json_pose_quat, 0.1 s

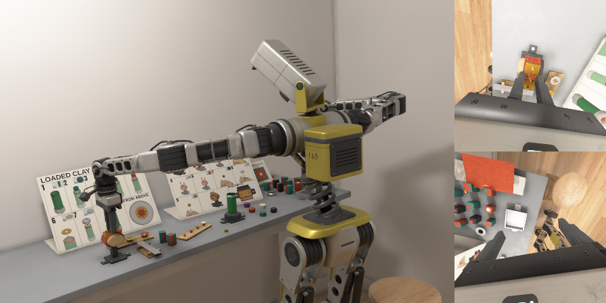R 340 -330 195, 0 0 -100, -84 -54 0, 110. L 304 665 116, 1 0 -100, 99 11 1, 23. Base. Camera -1178 1025 645, 85 -48 -20, -50 -86 -8
{"right": {"position": [0.340, -0.330, 0.195], "rotation": [0.001, -0.877, 0.480, -0.002], "gripper": 0.110}, "left": {"position": [0.304, 0.665, 0.116], "rotation": [0.001, 0.667, 0.745, 0.003], "gripper": 0.023}, "base": [0.000, 0.000, 0.000]}

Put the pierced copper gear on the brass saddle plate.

{"right": {"position": [0.341, -0.330, 0.195]}, "left": {"position": [0.304, 0.666, 0.115], "gripper": 0.033}}
